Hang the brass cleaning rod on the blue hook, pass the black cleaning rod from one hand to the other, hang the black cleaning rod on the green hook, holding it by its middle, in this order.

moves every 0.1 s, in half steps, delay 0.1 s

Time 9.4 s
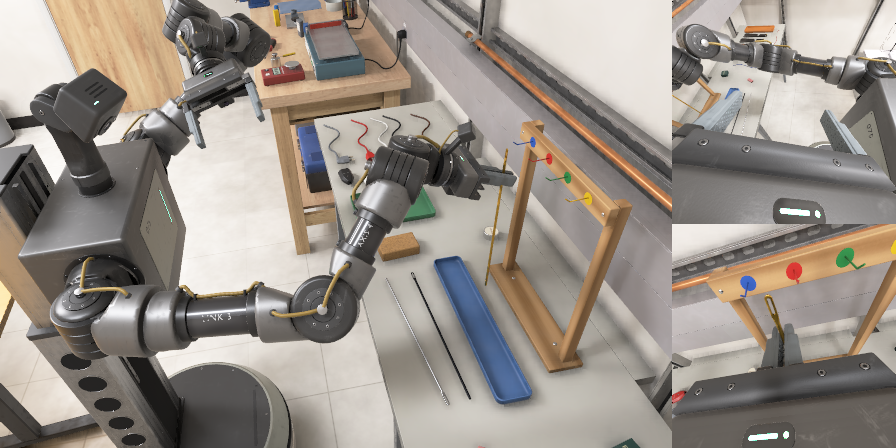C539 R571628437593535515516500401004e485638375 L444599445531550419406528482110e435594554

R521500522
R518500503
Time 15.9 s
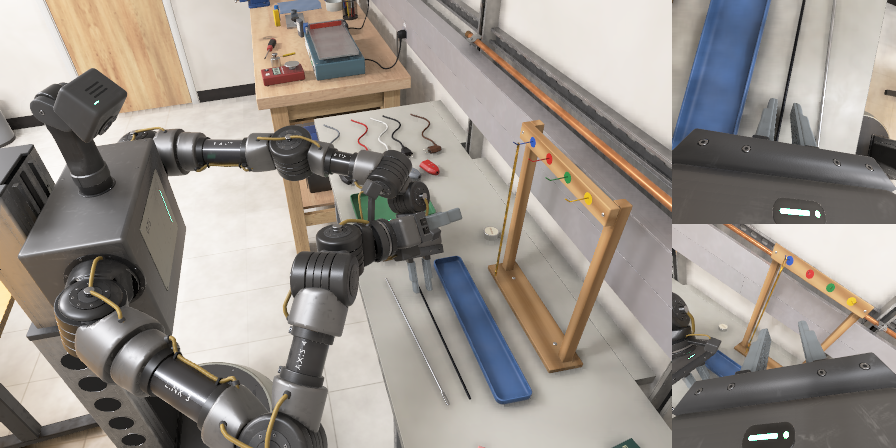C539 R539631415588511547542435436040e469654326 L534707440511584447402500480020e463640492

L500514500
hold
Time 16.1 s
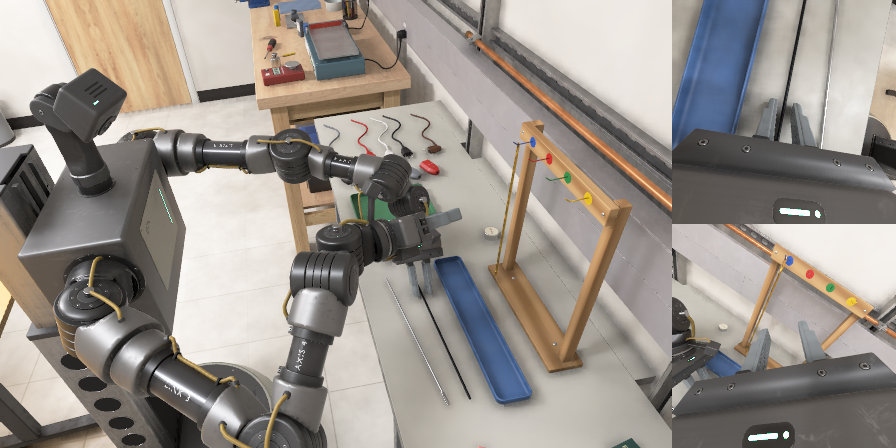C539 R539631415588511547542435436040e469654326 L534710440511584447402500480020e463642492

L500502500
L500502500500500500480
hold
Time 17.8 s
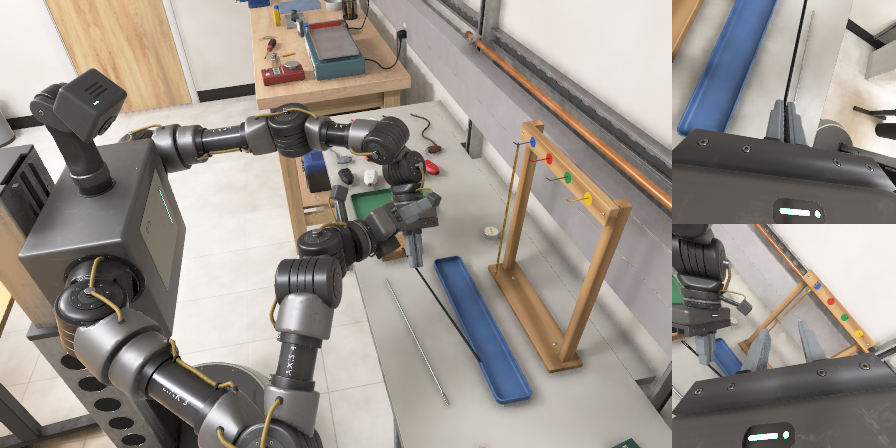C539 R527632423580508560538416460040e468655324 L529687441506578438406483469004e464630502

R460506526479482486500 L467458506477480525500
R460504525479484486500 L467460506479480525500
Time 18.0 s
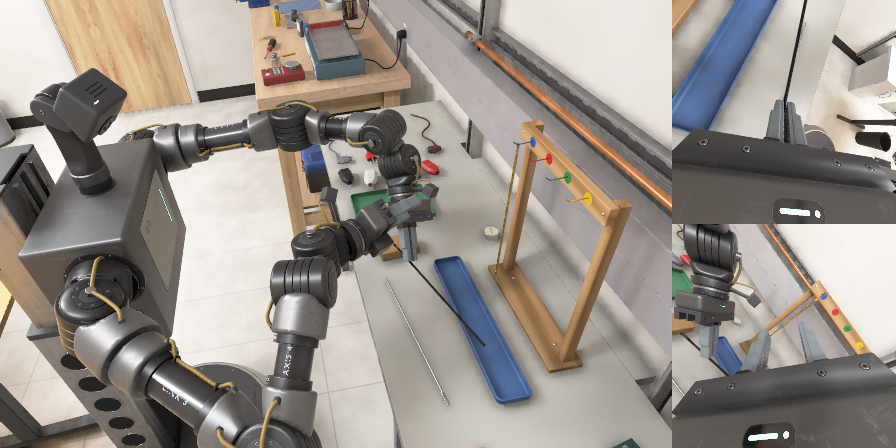C539 R523633426576508564536412468040e468656324 L525682442505573432411473464004e464632510

R460504526479484484500 L469460506476480527500e495538559
R459506528481482485500 L469460508476480527500
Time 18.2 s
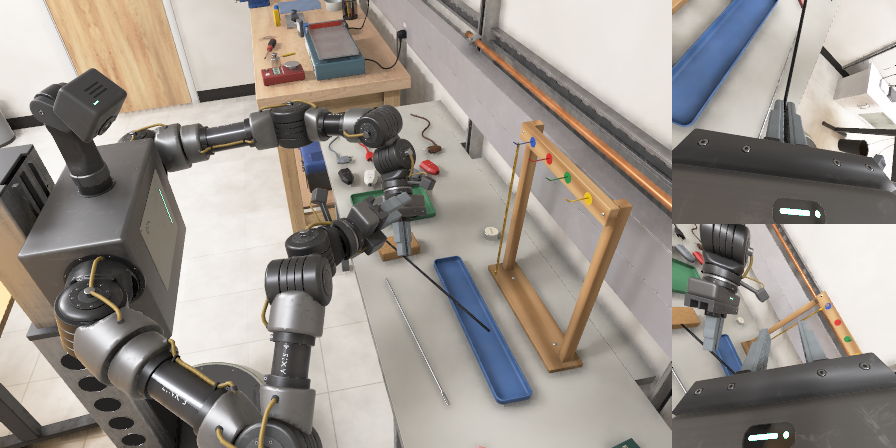C539 R519634428573509567533408477040e468655324 L522678442503568427416462461004e463634517

R460506526481482485500 L469460508477482525500
R460506526479484484500 L471458507479482525500
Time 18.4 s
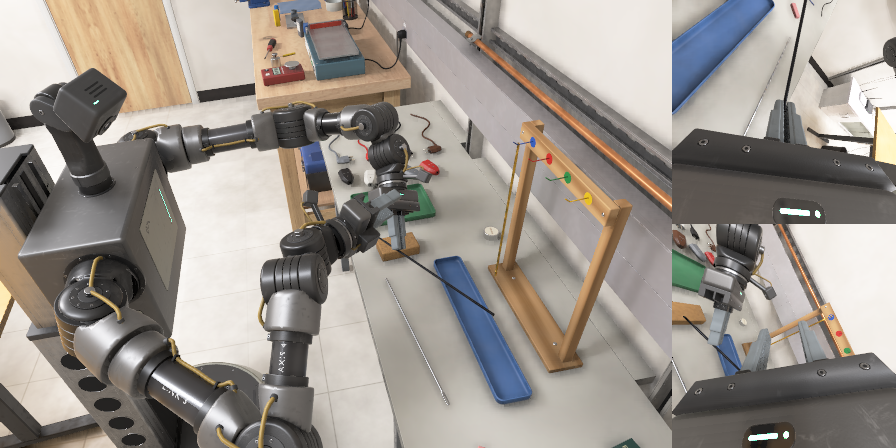C539 R516634430571510570530406483040e468655324 L520675443503564423421454459004e462639523

R460506525479484486500 L469458506477480525500
R467506522483486487500 L471458507477480525500
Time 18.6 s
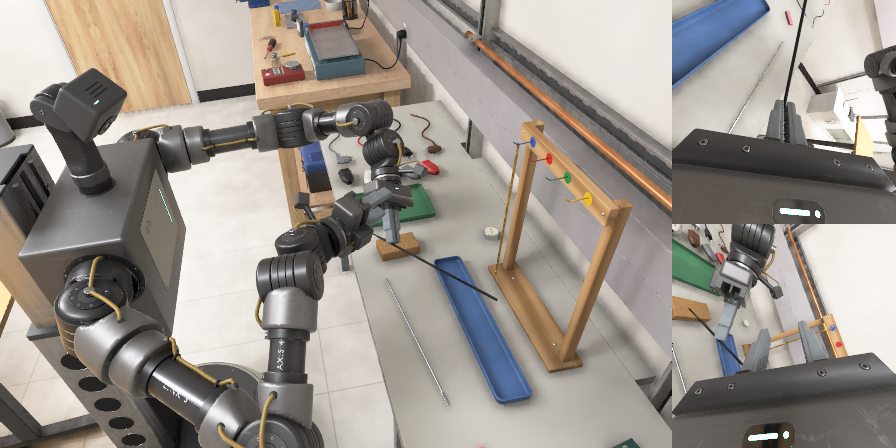C539 R512635433567511573525404492040e468654325 L517671443503558419428444458004e461643528

R474504518488488491500 L471460509477480525500
R485502510493494494500 L473460507477482525500
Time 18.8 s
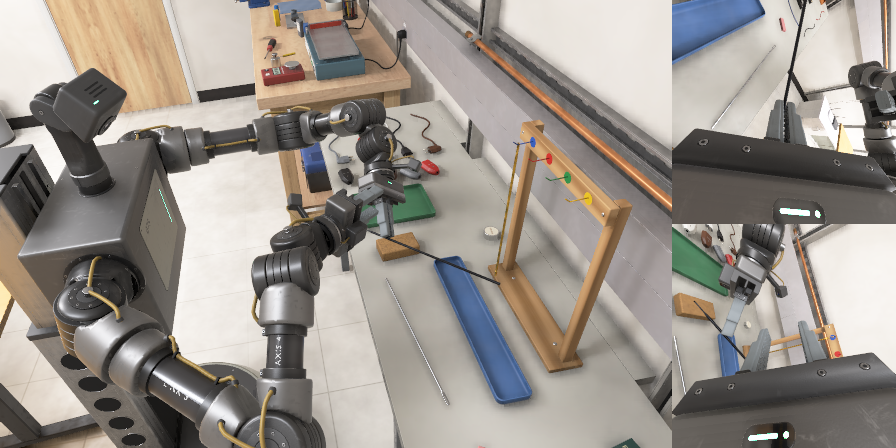C539 R508635436563513576520402500040e469653325 L513666444505550414439433458004e460648533

L471460507476480527500
L473458509477480525500
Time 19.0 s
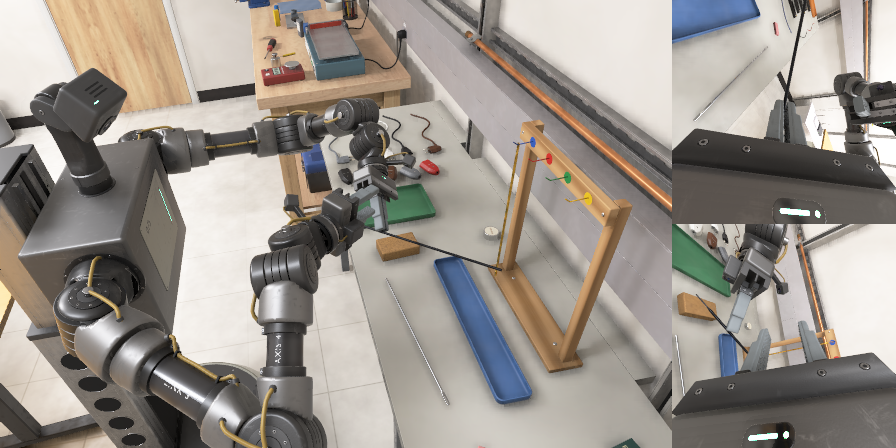C539 R506636437562513577518402502040e469652326 L511662445507544410448425459004e458653537

R500500500 L471458509477480525500
L473460509477482525500
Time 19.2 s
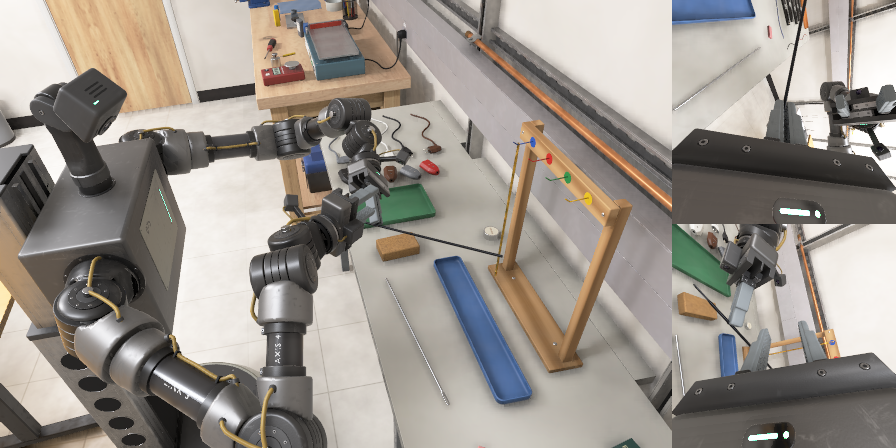C539 R506636437562513577518402503040e469652326 L508658446510537408458417462004e456658540

L473460507479482525500
L473460509479480525500
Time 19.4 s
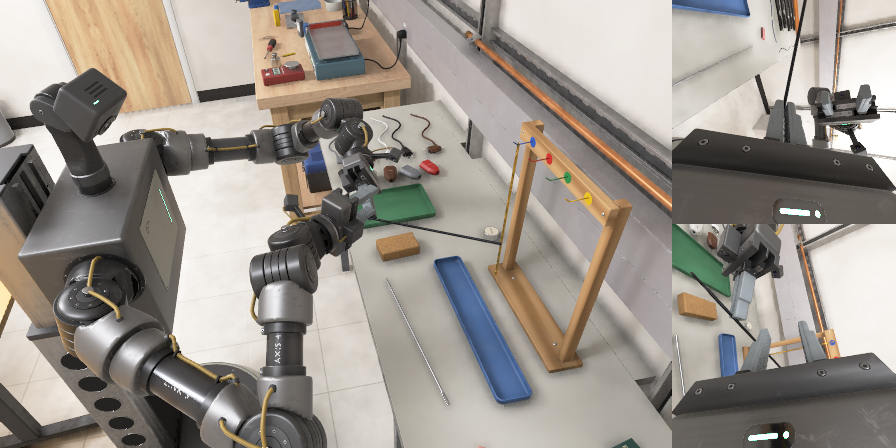C539 R506636437562514577518402502040e469652326 L506655447512533406466413465004e454663542

L473458509477480525500
L472460511477480525500
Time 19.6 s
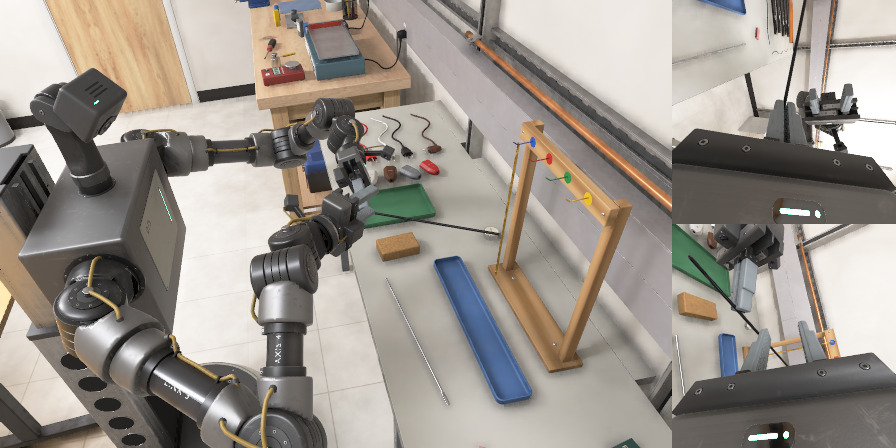C539 R506636436562513577518402502040e469652326 L502650448518526405479407471004e452667544

L474460512477480525500
L475460510477480525500
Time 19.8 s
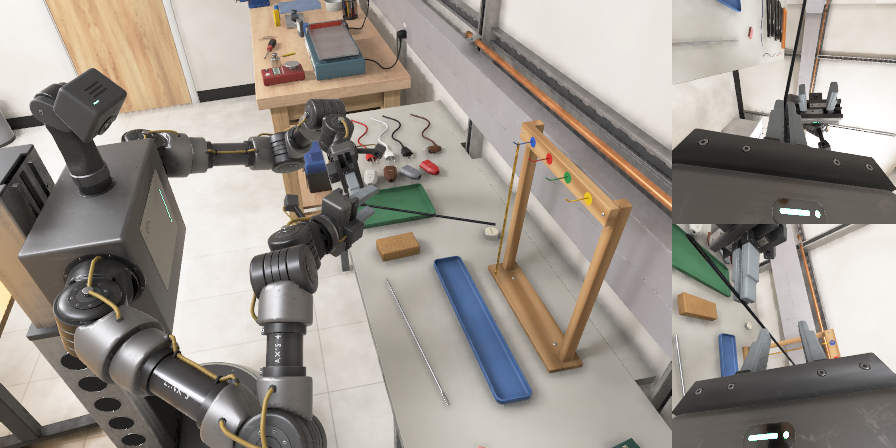C539 R506636437562514577518402502040e469652326 L500646449522520405489403477004e450671546

L475460510477480525500
L475460510477480525500
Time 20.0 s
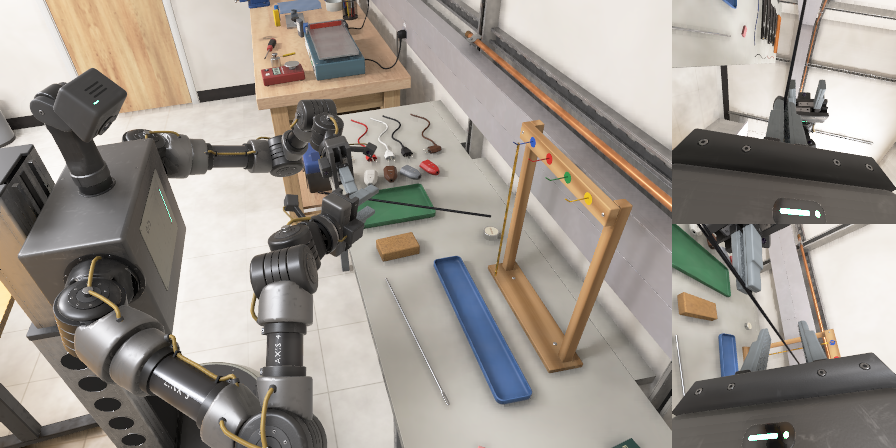C539 R506636437562514577518402502040e469652326 L497642450528514405499401485004e448674547

L475462510479482525500
L477466508482484522500
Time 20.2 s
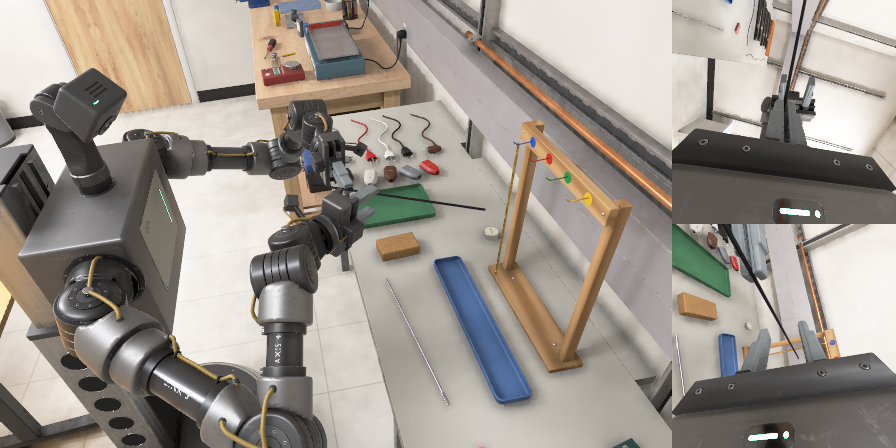C539 R506636437562513577518402502040e469652326 L494638451533510406509401493004e446677547

L484474506485488517500
L491486504492492508500
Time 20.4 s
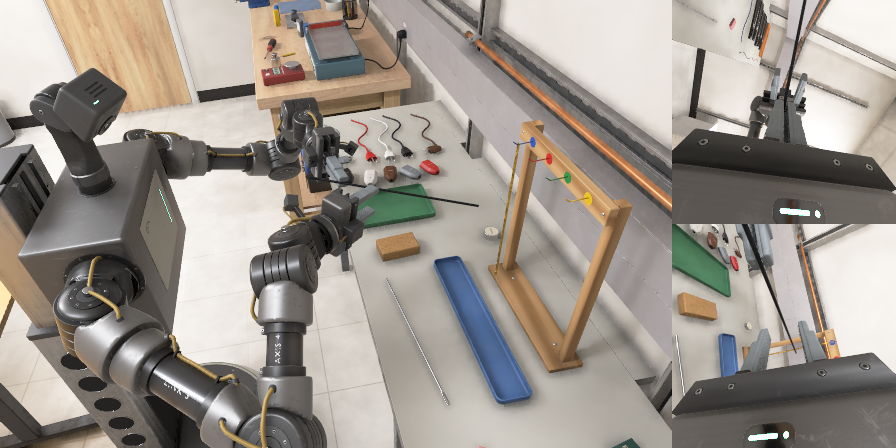C539 R506636437562513577518402502040e469652326 L493635452537507407515401498004e446678548

Le500508494
hold
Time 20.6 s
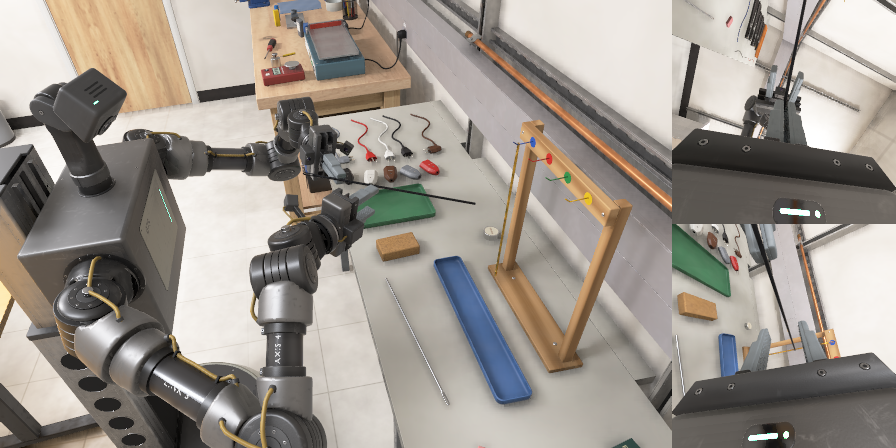C539 R506636437562513577518402502040e469652326 L492633452540505408519402502004e445678548

hold
L500498500
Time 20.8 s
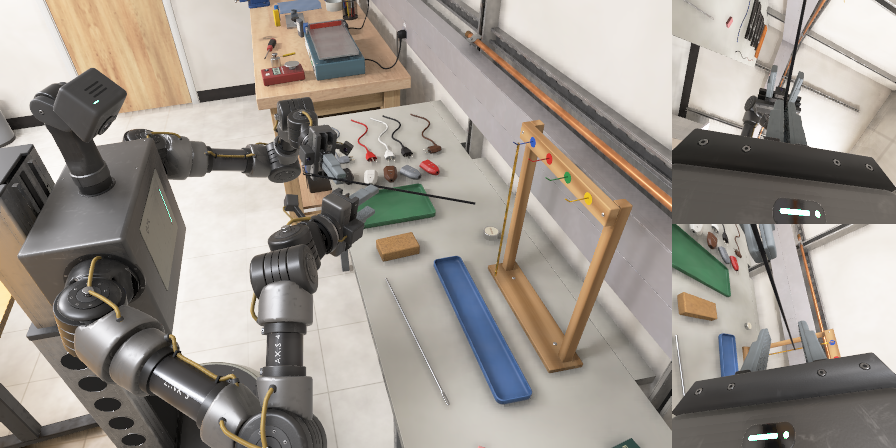C539 R506636437562513577518402502040e469652326 L492633452540505408519402503004e445679547

hold
hold
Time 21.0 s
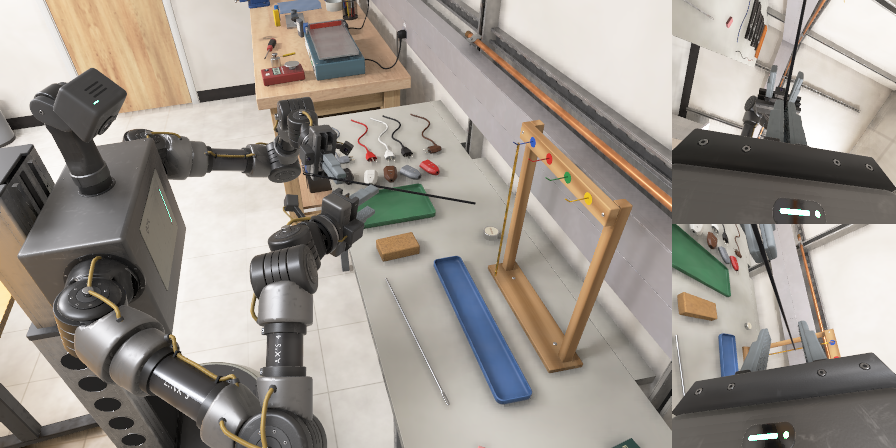C539 R506636437562513577518402502040e469652326 L492633452540505408519402502004e445679547

L500498500
hold
hold
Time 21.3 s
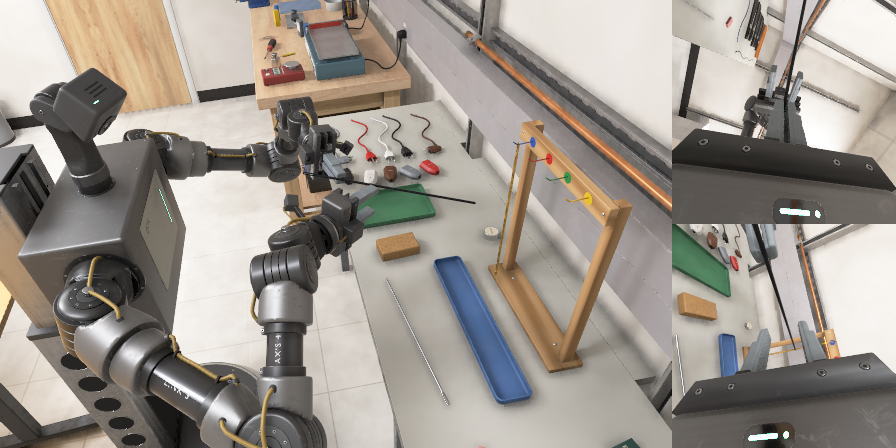C539 R506636437562513577518402502040e469652326 L492633452540505408519402502004e446679547

hold
R510502515
R523504531499498502497
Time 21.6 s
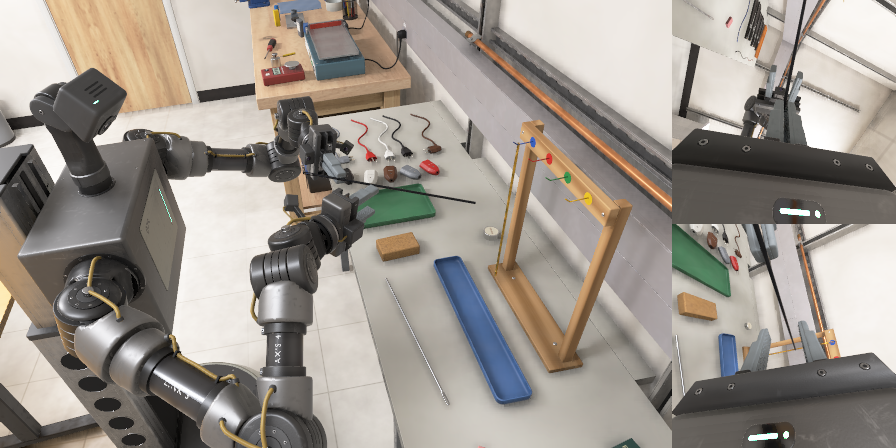C539 R506636437562513577518402502040e469652326 L492633452540505408518402502004e446678547

R534506544
R539506548
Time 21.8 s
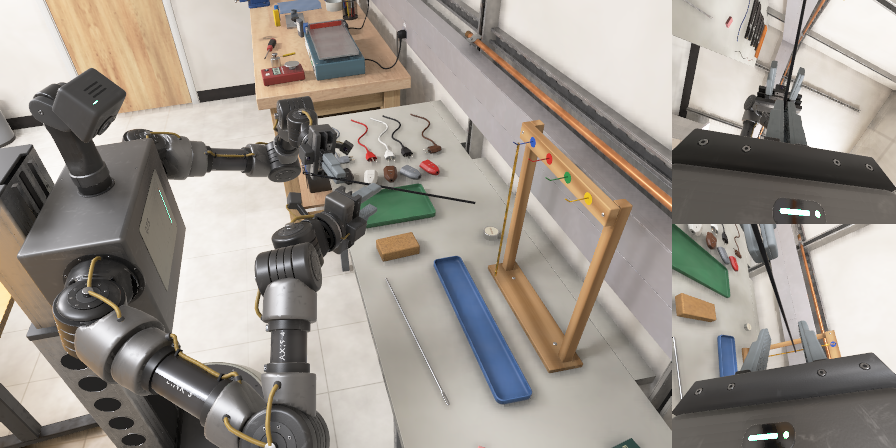C539 R508636439562514577519402503040e471653329 L492633452540505408518402502004e446678547

R537508547500500500492
R532508542501502498488
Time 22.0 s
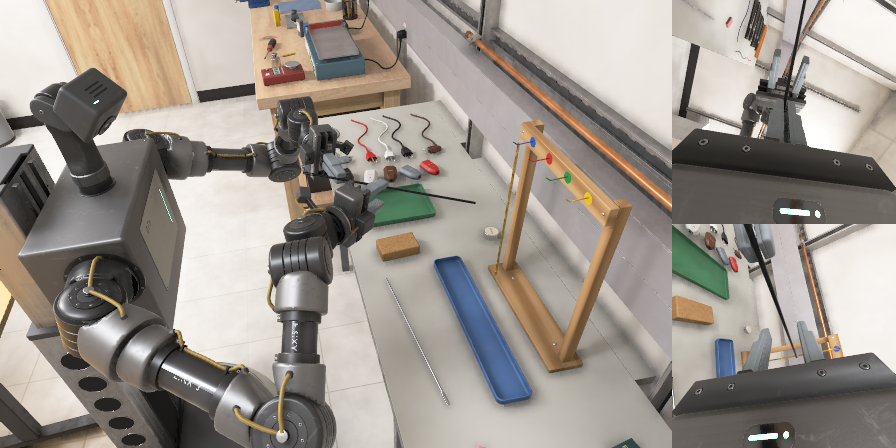C539 R512637444561514578519402503037e473655334 L492633452540505408519402502004e446678547

R525506531
R517502521
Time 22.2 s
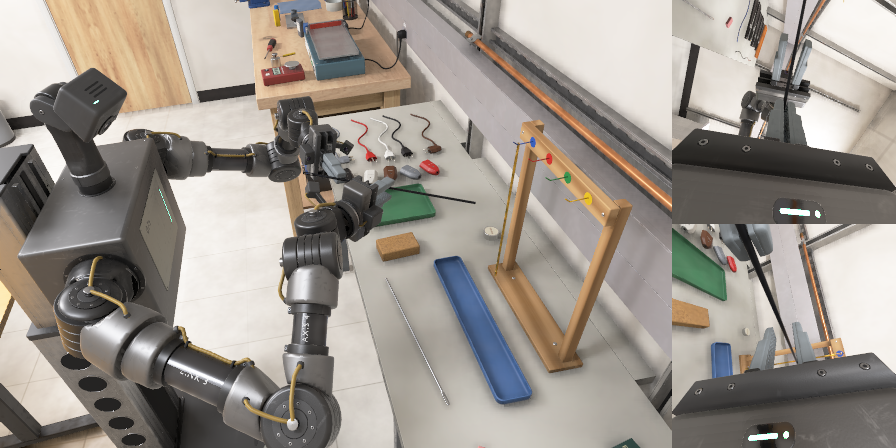C539 R516638449562514577519402503025e475657338 L492633452540505408518402502004e446678547

R509500513
hold
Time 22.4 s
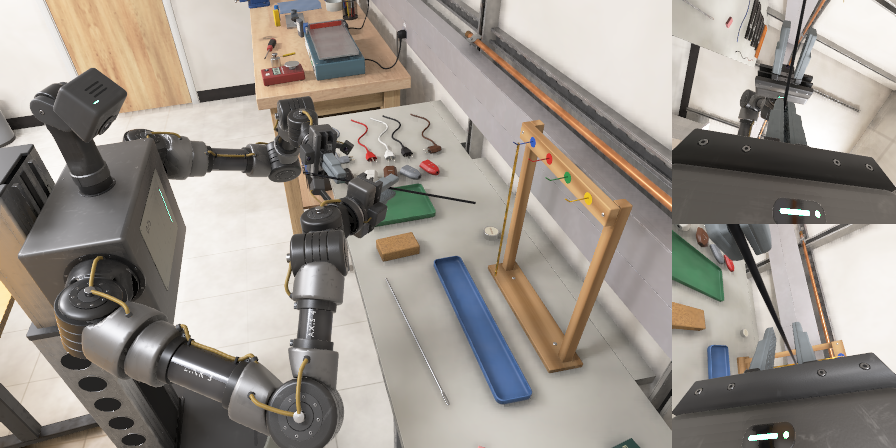C539 R517638451562514577519402503025e476658341 L492633452540505408519402502004e446678547

hold
R498500499500500500475
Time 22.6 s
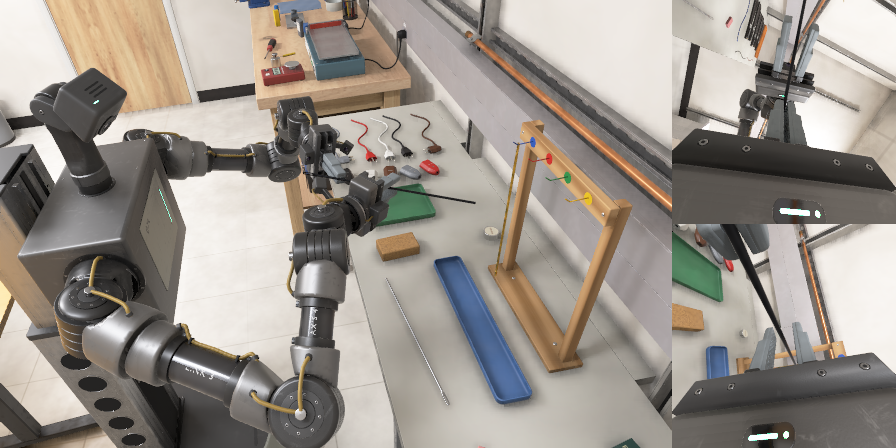C539 R518638452562514577519402503025e476658342 L492633452540505408518402502004e446678547

hold
hold
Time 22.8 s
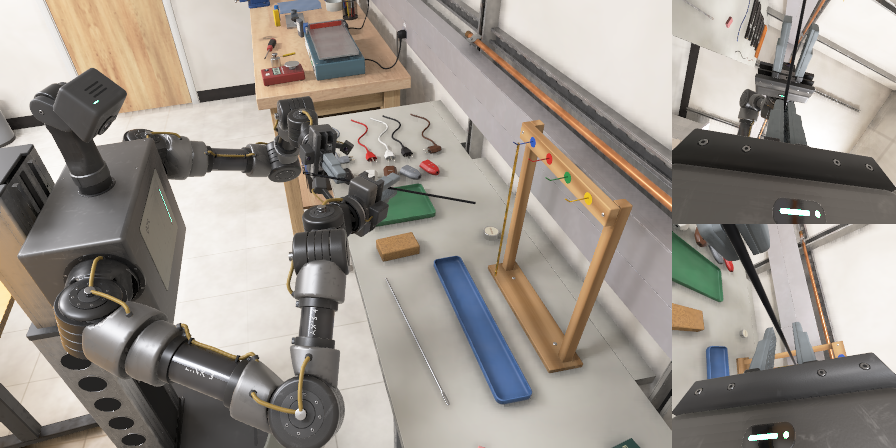C539 R518638452562514577519402503022e476658342 L492633452540505408518402502004e446678547

hold
hold
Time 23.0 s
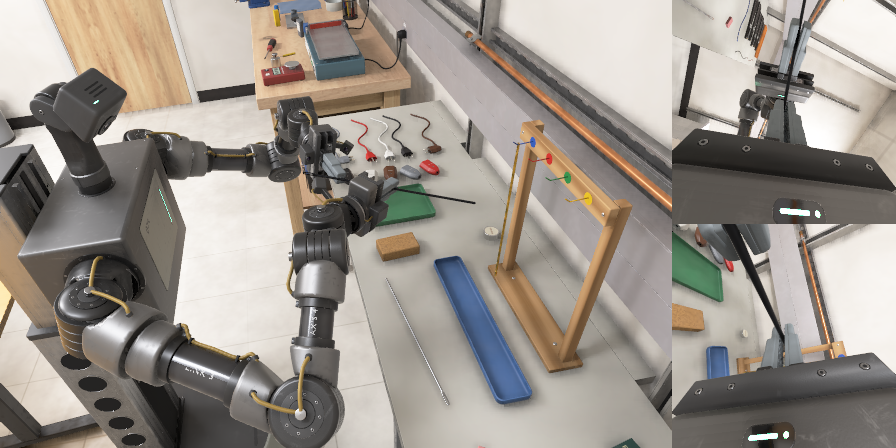C539 R518638452562514577519402503004e476658342 L492633452540505408518402502004e446678547

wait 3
L498500499500500500510
L498500499500500500507
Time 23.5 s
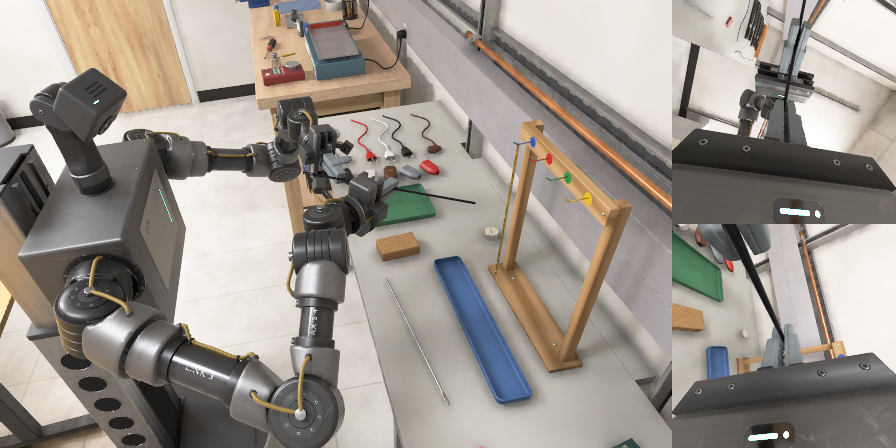C539 R518638452562514577519402503004e476658342 L492633452540505408518402502004e446678547

hold
hold
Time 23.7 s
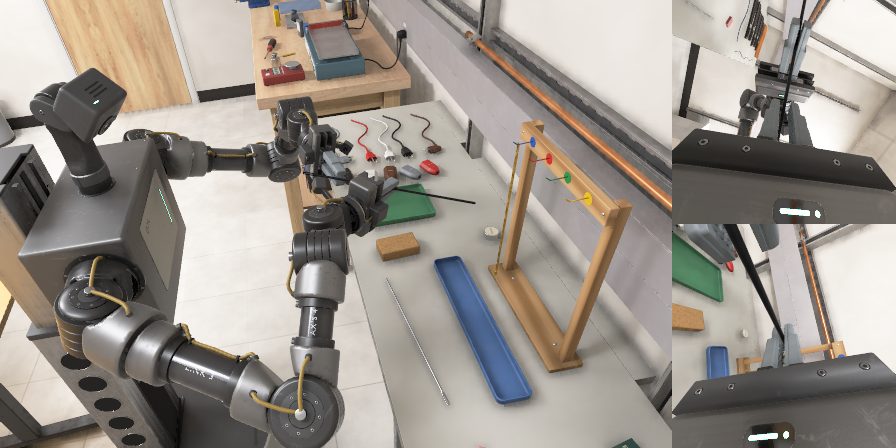C539 R518638452562514577519402503004e476658341 L491633452540505408518402502014e446678547

L500500500500500500514
hold
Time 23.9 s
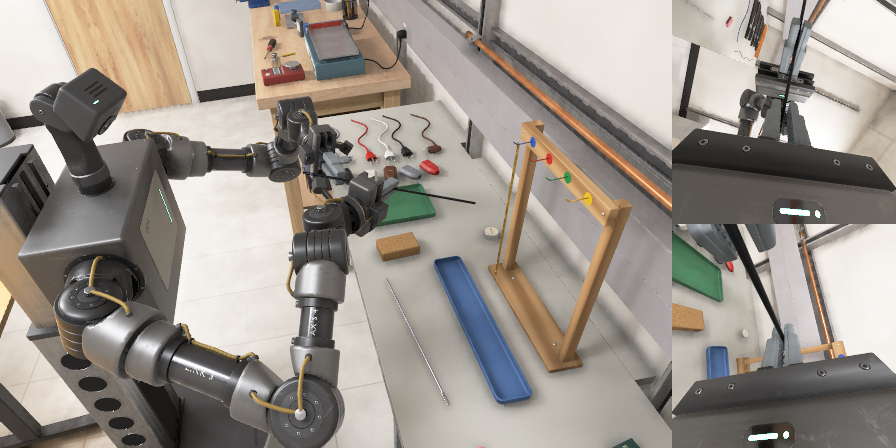C539 R518638452562514577519402503004e476658341 L491633452540505408518402502011e446678547

hold
hold
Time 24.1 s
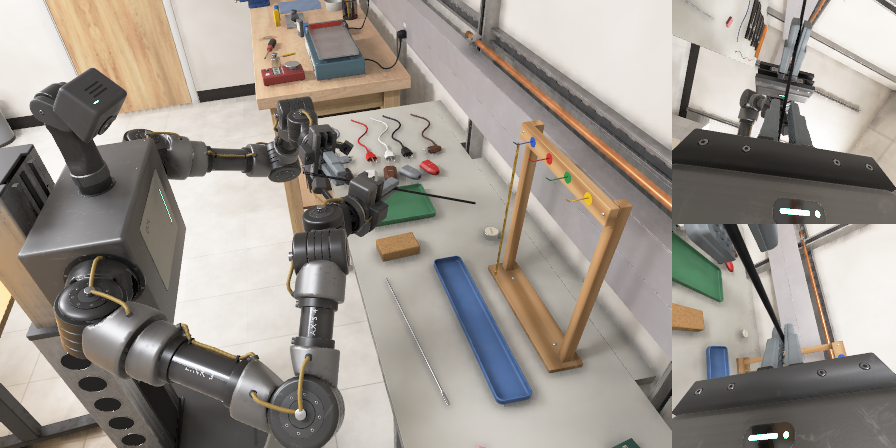C539 R518638452562514577519402503004e476658341 L492633452540505408518402502020e446679547

hold
hold
L495498509500500500508
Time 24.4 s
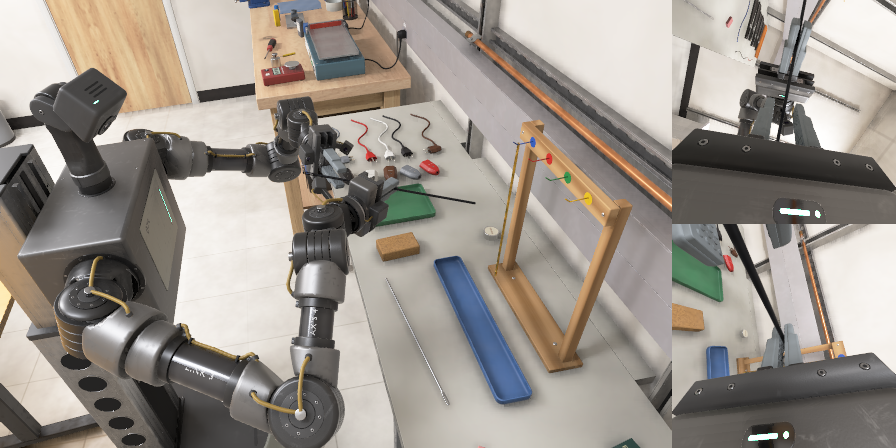C539 R518638452562514577519402503004e476658341 L492633452540505408518402502027e446679547

L488498528
R500500500 L477496554
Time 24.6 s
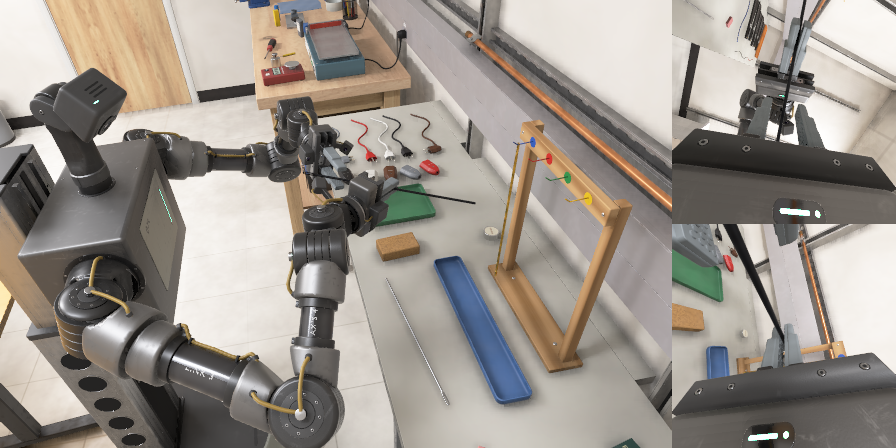C539 R518638452562514577519402503004e476658341 L491633453540505408519402502035e445678547

R502500499501500502500 L466496580
R510502492507506506500 L462496587
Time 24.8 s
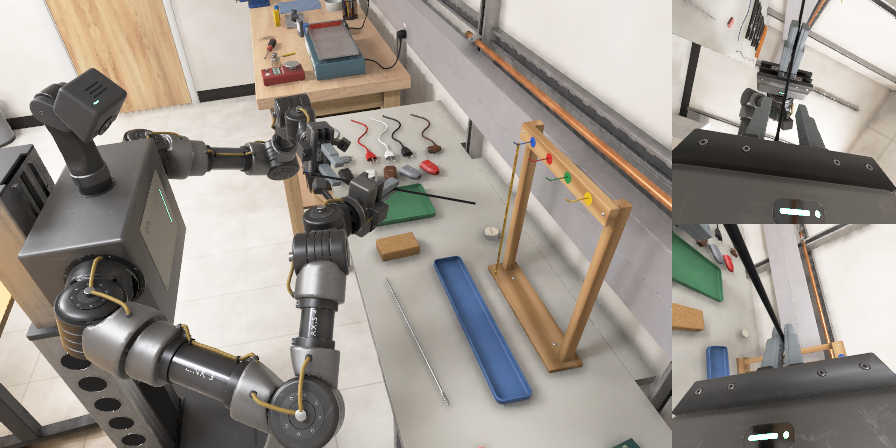C539 R518638451562514577519402503004e476658341 L490633457540505408519402502035e443678551

R524506481515514514500 L465498576
R536512472521522520500 L476498550
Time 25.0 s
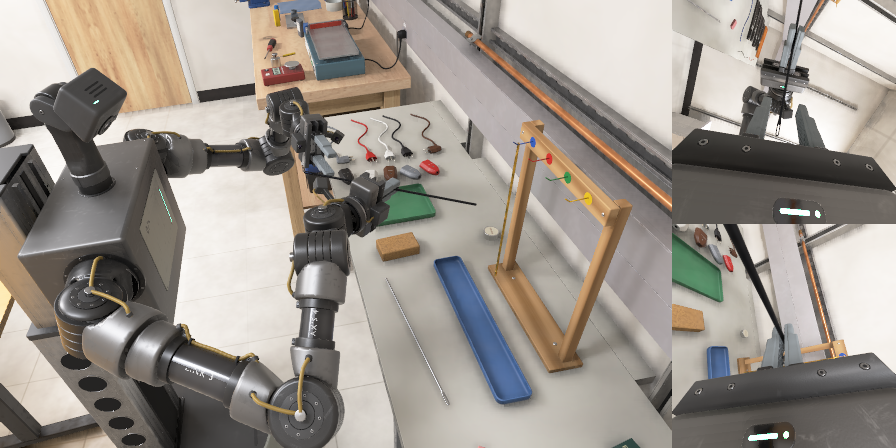C539 R519638451563514577520402501004e476658341 L486632466540505409518402503035e438678559

R541512470523524523500 L490498522
R541512470523524521500
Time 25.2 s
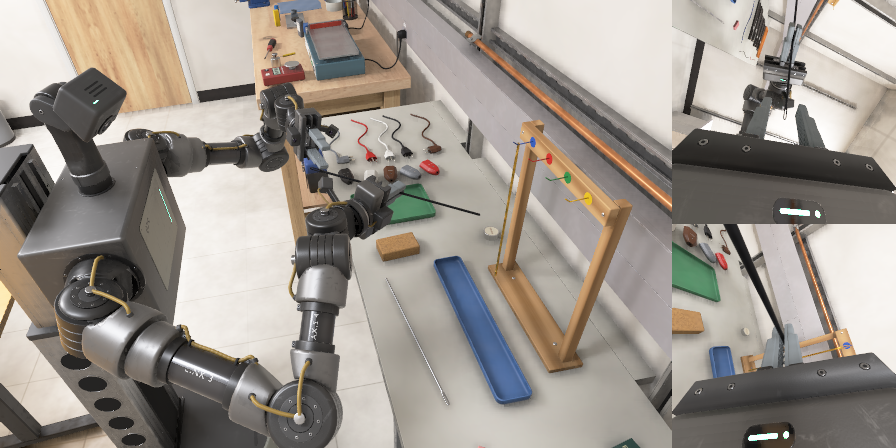C539 R522639449567513573527404492004e476660341 L483632472540505409518402503035e434678564

R539512469523524521500
R537514469525524523500
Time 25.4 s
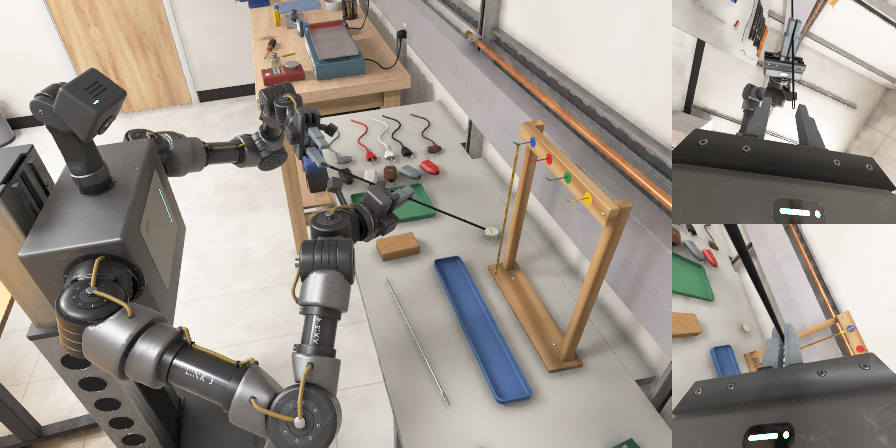C539 R527640445572513568533407482004e475662341 L483632473540505408519402502035e433678564

R537514469525526523500
R539514469523526523500
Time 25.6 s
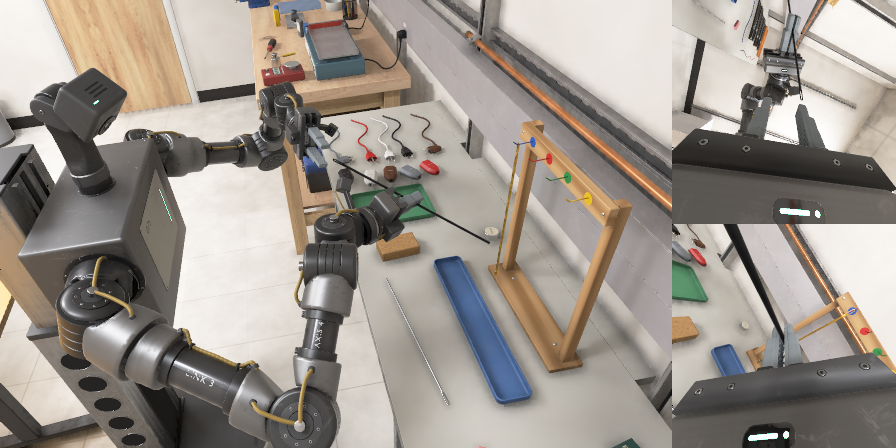C539 R530642442576513563538412472004e475664341 L483632473540505408519402502035e433678564

R539514471523524523500
R539514471523524523500
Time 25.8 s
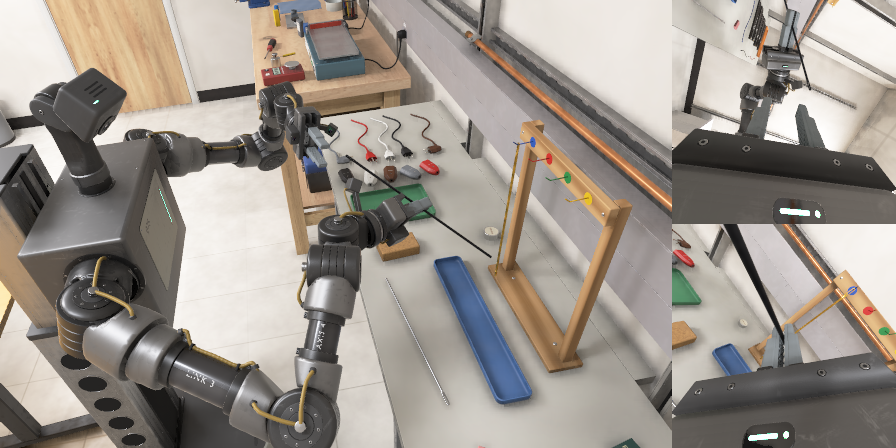C539 R534643439581514558542418461004e475665341 L483632473540505408518402502035e433678564

R537514469523524521500
R537514469523524521500
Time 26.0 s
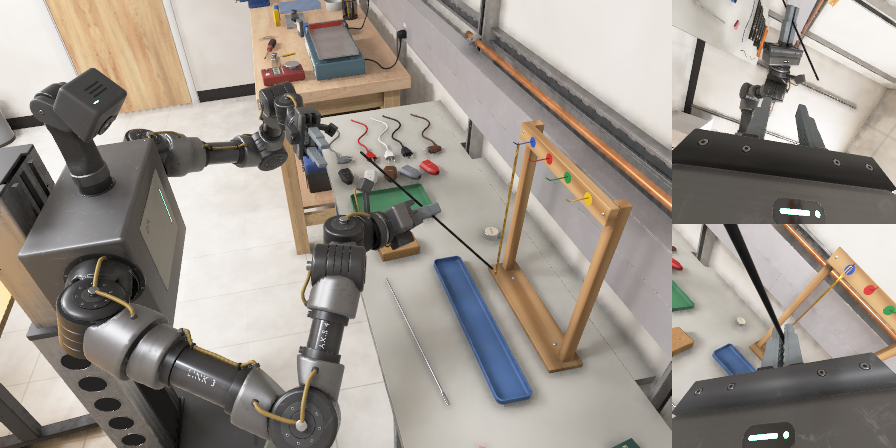C539 R538645436584516552545425451004e475665342 L483632473540505408519402502035e433678564

R537514469523524523500
R537514471523524523500
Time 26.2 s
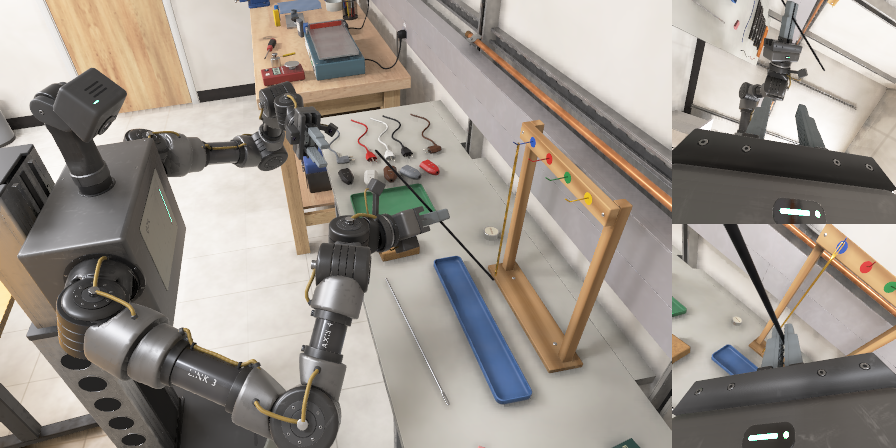C539 R542646433587518546545433441004e475666343 L483632473540505408518402502035e433678564

R537516471523524523500
R535516470523524523500
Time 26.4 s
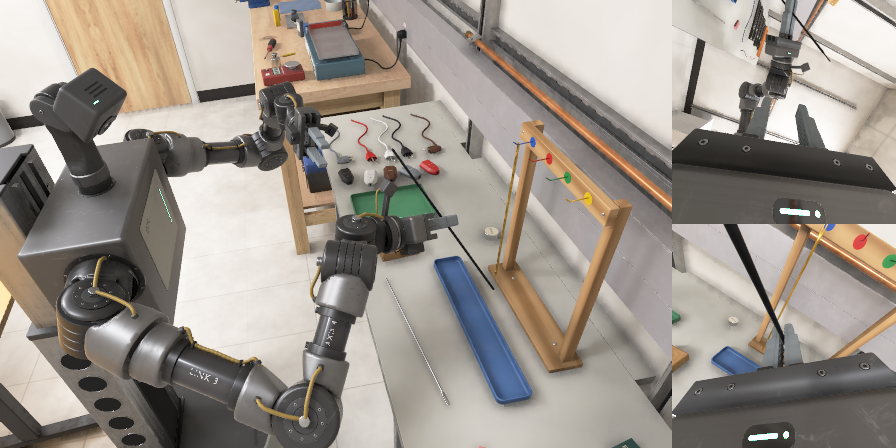C539 R546648430589522541545442432004e476666345 L483632473540505408519402502035e433678564

R535516468523524523500
R535516470523524523500
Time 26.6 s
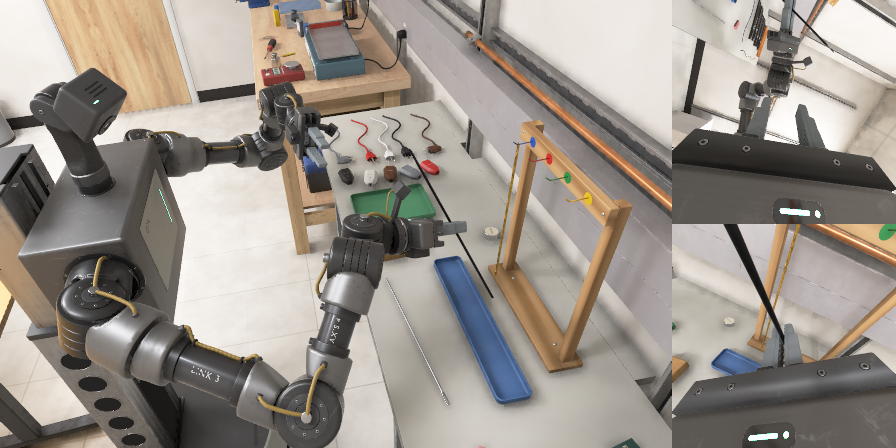C539 R550649427590525536544451424004e476666347 L483632473540505408519402502035e433678564

R537516471523526523500
R536514472523526523500
